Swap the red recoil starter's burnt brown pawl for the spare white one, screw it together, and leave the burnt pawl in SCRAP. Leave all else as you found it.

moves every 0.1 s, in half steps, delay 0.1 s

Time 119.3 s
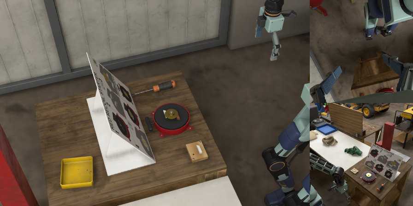C547 R599804605500600500525500403138e660697553

hold
B505503500
B516509500
B529516500
B538521501
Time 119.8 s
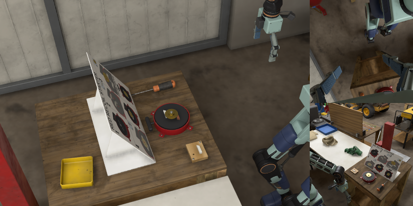C547 R594804600500600500525500403138e655697548

B538522501
B531518500
B517509500
hold
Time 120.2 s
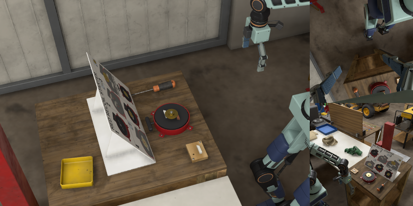C547 R582804588500600500525500403138e644697537

hold
hold
hold
hold
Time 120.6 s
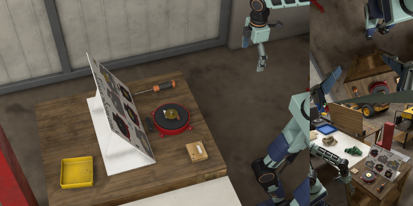C547 R583804589500600500525500403138e644697537

hold
R485504502499500503460
R466512506499500505460
R441522509497500511460
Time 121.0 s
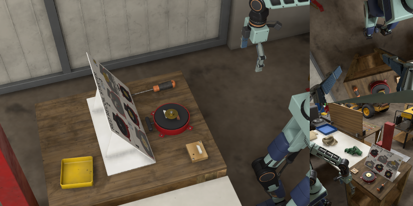C547 R580805590498600500525500403131e641697538

R418528511496500516460
R406530513495500519460
R400532515495498519460
R398534516494498522465
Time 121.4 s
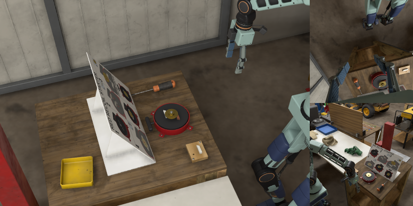C547 R560812593486599496526500403076e626699543

R400532515494500522500
R401530514496500521500
R401532514496500521500
R401532514496500521500
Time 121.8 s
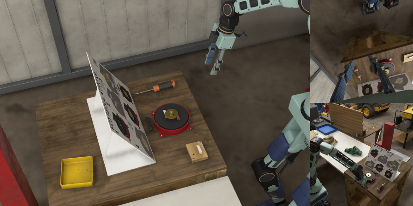C547 R539819596472596492526500403056e612704550

R400532515494500522500
R397532514494498522500
R398532516496500521500
R401530514496500521500
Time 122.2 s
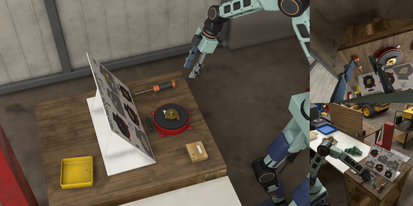C547 R517827600459591488526499403056e599712559

R410526513496500521500
R433520512496500516500
R456514507497500511500
R478506501
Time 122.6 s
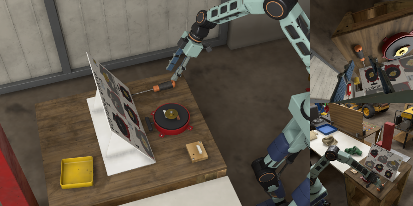C547 R502832602450586485527499404056e592720566

hold
R500500500501500502500
hold
hold
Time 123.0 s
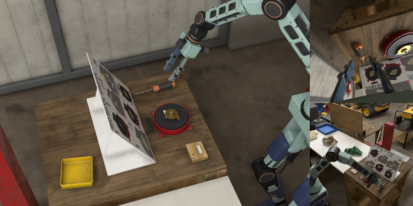C547 R501832602449585486527500404056e592720567

hold
R500506500497500511500
R497514499494500522500
R497524499491500536500
R496530498486500548500
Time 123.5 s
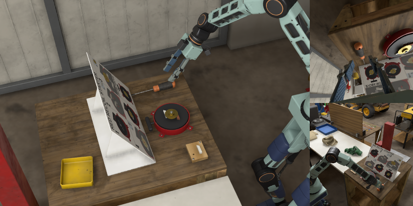C547 R501834602440578483527500404056e597722576

R498532501485500553500
R499534503483500558500e537586619
R498532504484500560500
R498532504484502560500
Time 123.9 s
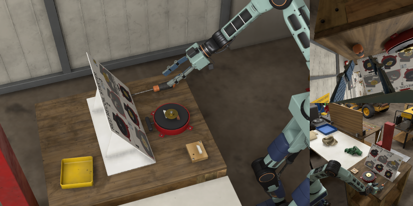C547 R500843601412542476527500404056e605739600

R498530504485502550500
R498530501488500539500e476600535
R496530498491500528500e442572497
R495528496493500520460e431552478
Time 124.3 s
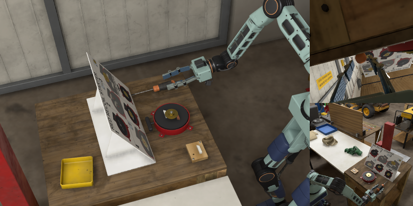C547 R500849602404513474526500404056e600761609

R496516498497500511460e455532482
R500506500500500504460e482512492
R500500500500502500460
R500500500500502500490
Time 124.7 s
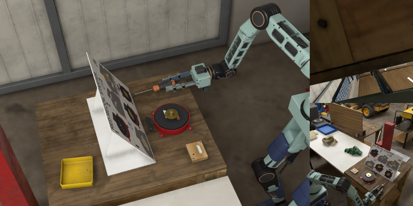C547 R499852602404506474526500404033e594765606

R500500500500500500490
R500500500500500500490
hold
hold
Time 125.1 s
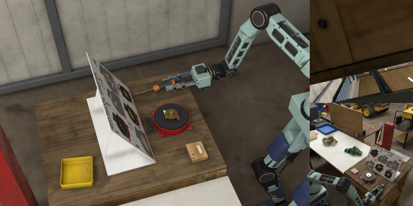C547 R499852602404506474526500403032e594765606

hold
hold
R500486500
R501468497496500498500
R508446490482502485500
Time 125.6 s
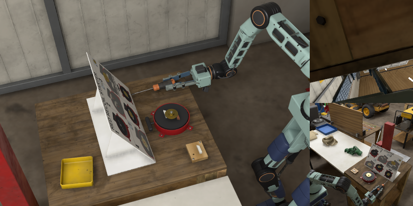C547 R499848601404506474526499403032e594761606

R515430482465506472500
R521420472452508458500
R521420465446510451500
R521418460451514448500
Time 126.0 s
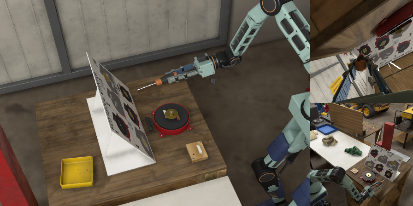C547 R504830595407529476509457410032e601734594

R519418457457516446500
R516424456465518451500
R512436461473518458500
R507444464477518460500
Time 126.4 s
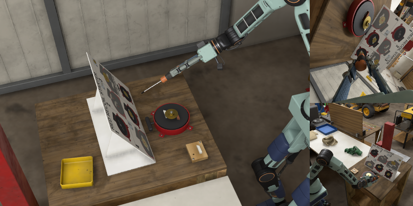C547 R507816587417552478482439423032e611711572

R505448465480520461500
R502454464483520463500
R500454465483522463500e509478428
R498458464485524462500e499484427
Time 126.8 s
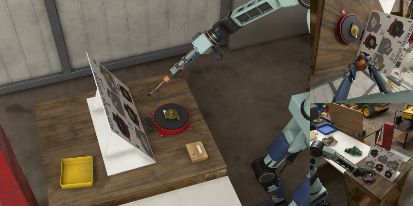C547 R508804579434573482450440438032e616704555

R496464461488526460500e490490436
R495466459490528459500e484496445
R494470457491530461500e475504457
R490474450493536456500
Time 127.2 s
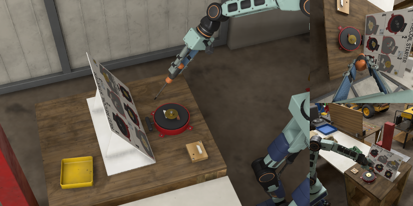C547 R506797571451587487426452453032e613703543

R487480445497538451500
R482488441500542449500
R479496436503546445500
R481504444506538455500
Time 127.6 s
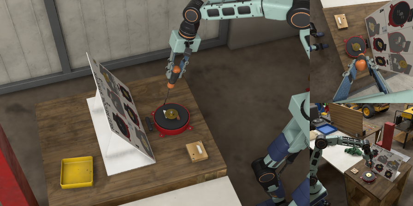C547 R502793558485599497403485480032e596710535

R487508459505526469500
R497506479501514486500
hold
R499502498499500498500
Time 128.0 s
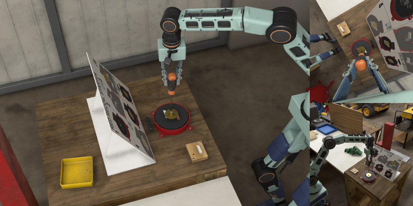C547 R501795553499600500400499493032e587717532

hold
hold
hold
hold
hold
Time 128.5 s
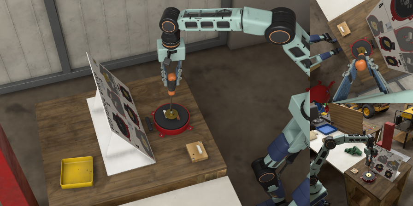C547 R500795552500600500400500492032e586717532

R502506503500488500500
R504512507500478500500
R502514508500484500500
R500514504
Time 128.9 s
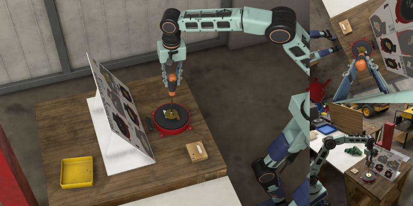C547 R501797554500600500402500482032e586717532

R500512500
R502506499
hold
hold
R498506501499462498500
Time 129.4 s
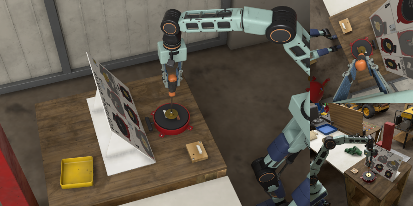C547 R501797554499600500402499482032e587717532

R496506500499424498500
R494506501499404498500
R493506500499394498500
R495506499500390500500
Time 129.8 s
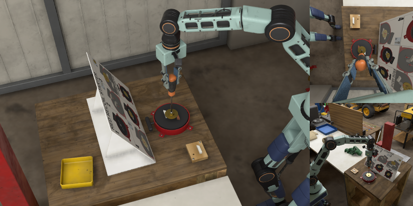C547 R500797554500600500427500431032e586718536

R495506496500392500500
R495506496500390500500
R495506496499388498500
R495506496499390498500
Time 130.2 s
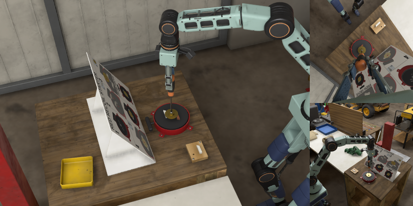C547 R499797553499600500502500400032e586718540

R499506494499390498500
R500506493500390500500
R501506495500390500500
R501506495499388498500
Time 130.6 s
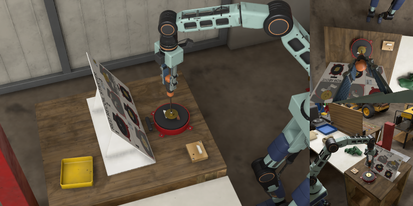C547 R498797551499600500582501443032e586718543

R502506496499390498500
R504506495500390500500
R507506496500390500500
R506506499500390500500
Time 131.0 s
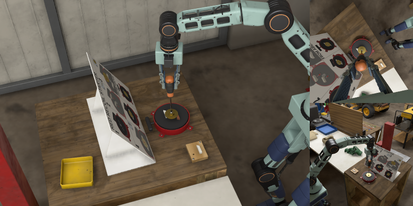C547 R499797550500600500599500512032e587718547

R505506501499390498500
R505506501501390497500
R505506501502392499500
R506506503500400500500
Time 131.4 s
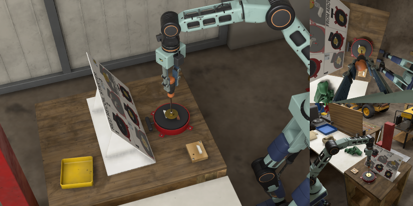C547 R500797550500600500549500587032e588718551

R506504506499416498500
R502494503499448498500
R501484502500488500500
R499484498502536499500
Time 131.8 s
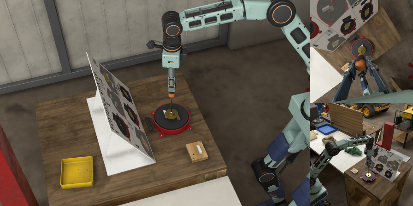C547 R501796551500600500511500599032e589718553

R496494498500576500500
R494500497500600500500
R495500499500610500500
R495498499501612502500
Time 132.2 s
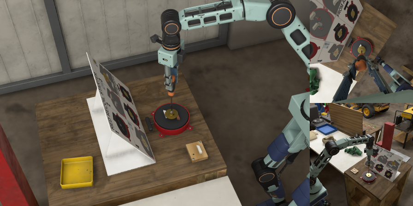C547 R500795550500600500565500576032e588718550

R493498500501614502500
R492498502500616500500
R494500506500616500500
R494500506500616500500
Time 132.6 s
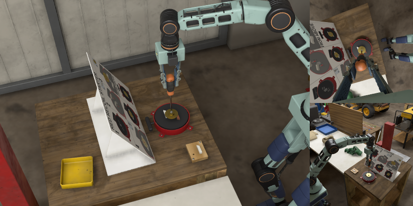C547 R499795551500600500600500499032e586718545

R497500506500614500500
R499500505500616500500
R501500506500616500500
R502500508500616500500
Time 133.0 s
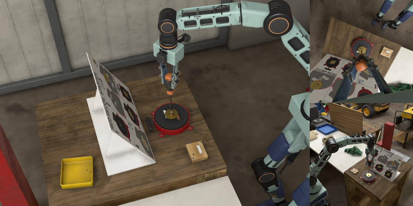C547 R498795552500600500564500423032e586718542

R504500507500616500500
R503500505500616500500
R505498504500616500500
R506500503500616500500
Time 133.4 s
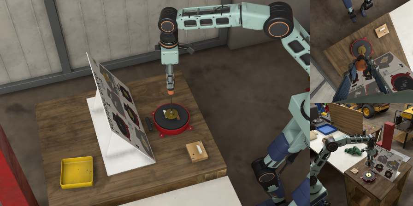C547 R499795553500600500481500402032e586718538

R508500502500614500500
R507500500500616500500
R506500499500616500500
R505500497502616499500
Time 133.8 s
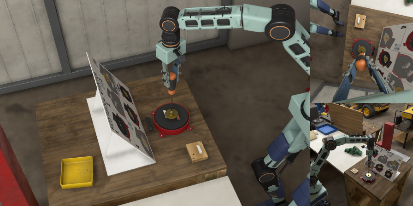C547 R500795554500600500412500452032e587717534

R507498496502616499500
R506500494500614500500
R503500494500614500500
R503500494500616500500
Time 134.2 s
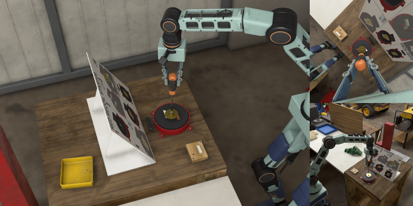C547 R502795553500600500412500547032e586717529

R500500493500616500500
R500500493500614500500
R498500492500612500500
R497500495500592500500
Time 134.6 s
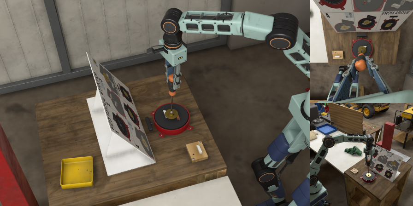C547 R502795551500600500469500595032e586719523

R498498497500564500500
R499500498500536500500
hold
hold
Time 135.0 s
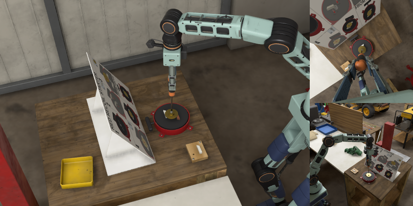C547 R501795550500600500510500599032e585719522

hold
R498502504
R497506506
R499512505
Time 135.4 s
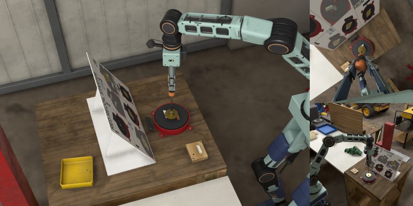C547 R501796551500600500510500600032e584720522

R501514502
R502510499
hold
hold
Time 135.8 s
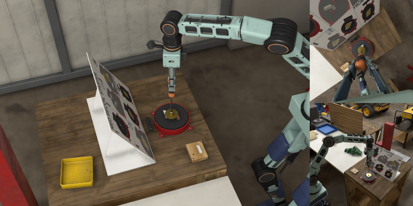C547 R501797551499600500510500600032e585720522

R501506502501462497500
R502506503500422500500
R504506507500400500500
R502506508500390500500
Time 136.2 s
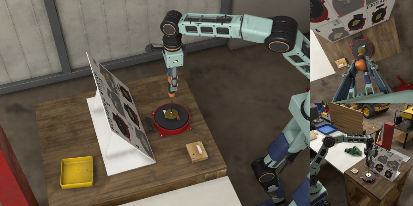C547 R501797552499600500463500593032e586718525

R500506507501386497500
R498506508502386499500
R498506508500388500500
R498506508500386500500
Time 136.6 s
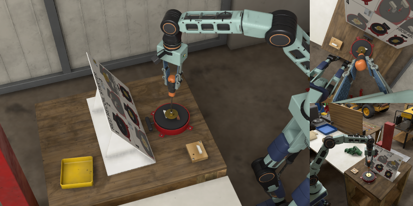C547 R501797553499600499406500533032e586717530

R495506507502386499500
R494506506502386499500
R494504506503386501500
R493504504503384501500
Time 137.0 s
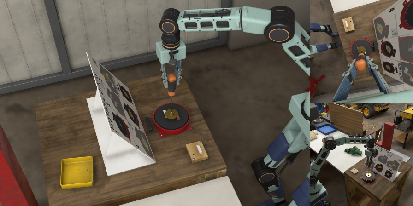C547 R500797554500600499413499450032e586718535

R494504501503386501500
R494504501502384499500
R494504501502384499500
R496504500501386502500
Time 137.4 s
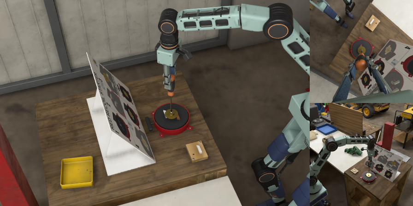C547 R499797553500600499481499402032e585718539

R496504498501384502500
R496504498503384501500
R498504497503384501500
R499504498503386501500
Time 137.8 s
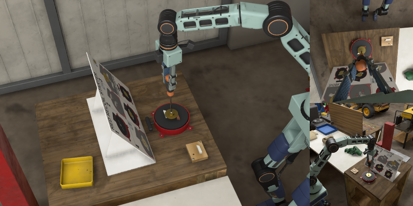C547 R498797552500600499562499422032e585719543

R501504497503384501500
R502504499502384499500
R503504501501388502500
R504504500501388502500
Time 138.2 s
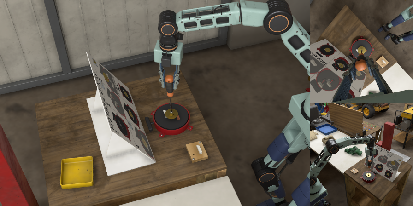C547 R499797551500600499600500496032e586718547

R504504500503386501500
R504504500503384501500
R506504503500386500500
R505504504500388500500
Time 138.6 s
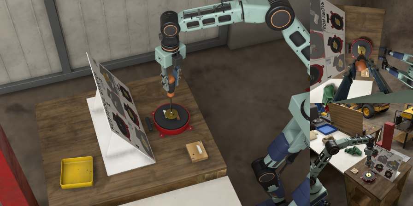C547 R500797551500600500568500573032e588718551

R505504504502394499500
R505502504502412499500
R503494505502448499500
R502484503502488499500
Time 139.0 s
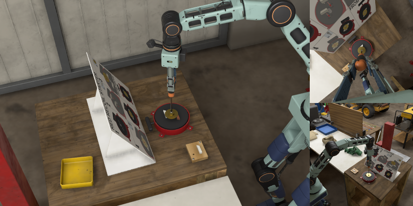C547 R501796551500600500511500599032e589718554

R499484503502534499500
R495492496500574500500
R495500496500600500500
R494500497500610500500
